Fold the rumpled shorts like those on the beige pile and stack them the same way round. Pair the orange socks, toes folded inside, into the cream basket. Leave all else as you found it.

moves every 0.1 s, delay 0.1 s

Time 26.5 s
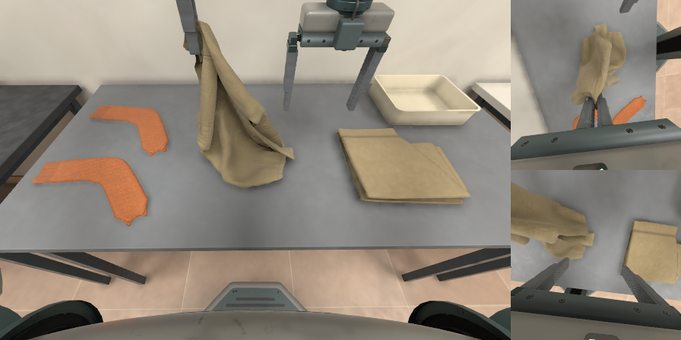C553 R535567344500600500600500499128e615512319 L468550371499600500500500400007e400504324 E500553

hold
hold
hold
R500497499 L500497499
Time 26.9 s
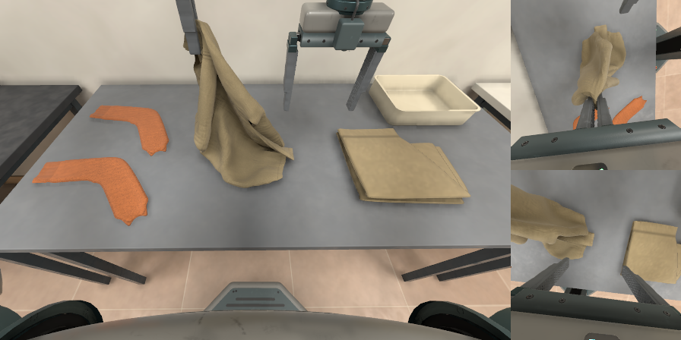C553 R535567344500600500600500499128e615512319 L468549371500600500500500400007e400504324 E500553

R500494499e499496501 L500494499e502496502
R500490499e499492501 L500489498e502491502
R500485498e499487502 L500484498e502486502
R500481498e499484502 L500480498e502483502
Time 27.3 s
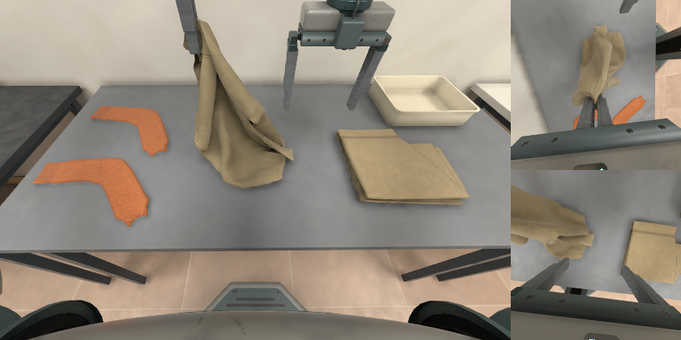C553 R535567344500600500600500499128e615512319 L468549371500600500500500400007e400504324 E500553

R500477499e499479501 L500476499e502479502
R500474499e499476501 L500473499e503477502
R500470499e498474501 L500469499e503474501
R500468498e498474501 L500468498e503474501
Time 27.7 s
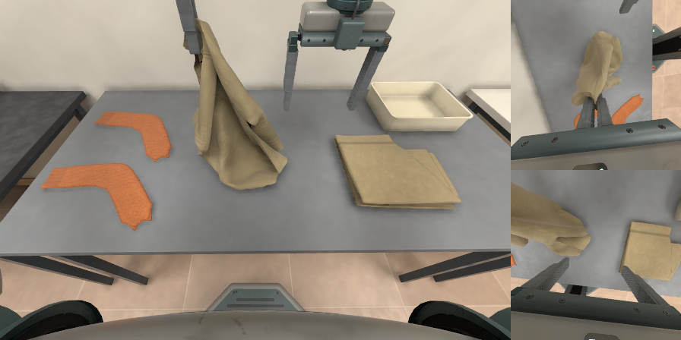C553 R535567344500600500600500499128e615512319 L468549371500600500500500400007e400504324 E500553

R499469498e498474501 L500469498e503474501
R499472499e499476501 L500471498e503476502
R500475499e499477502 L500474499e502477502
R500474499e499476502 L500473499e502476502
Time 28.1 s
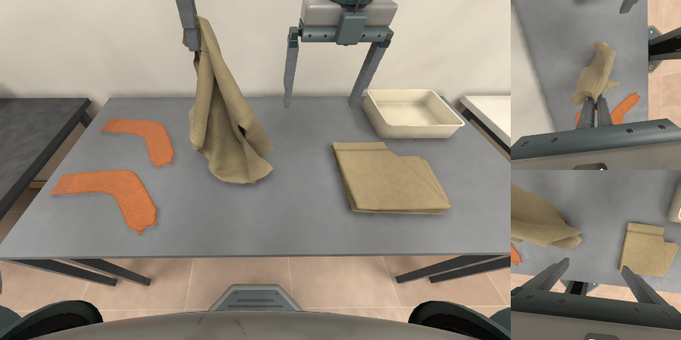C553 R535565344500600500600500499128e615511319 L468548370500600500500500400007e401503324 E500553

R500473499e499475501 L500473499e502475502
R500473498e499476501 L499473498e502476502
R500475498e499477502 L499474498e502477502
R500474498e499477502 L499473498e502476502
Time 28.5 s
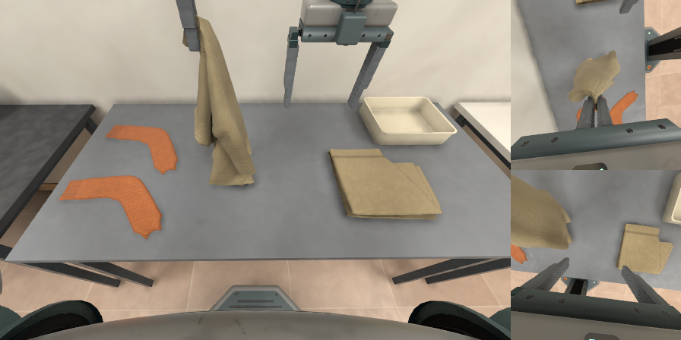C553 R535565344500600500600500499128e615511319 L468548370500600500500500400007e401503323 E500553

R500474499e499476502 L500473499e502476502
R500474499e499476502 L500473499e502475502
R500473499e499475501 L500472498e503475502
R500473499e499476501 L500472498e503476502
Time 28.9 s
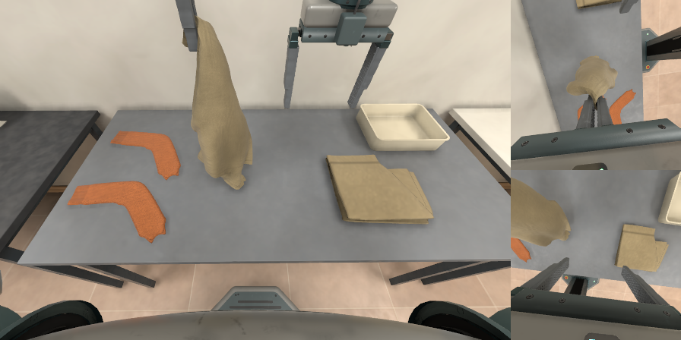C553 R535566344500600500600500499128e615511319 L468548370500600500500500400007e401503323 E500553

R500473499e499476501 L500473498e503476502
R499474498e499477502 L500474498e503476502
R499475498e499477502 L500474499e503476502
R500475498e499477502 L500474499e503477502
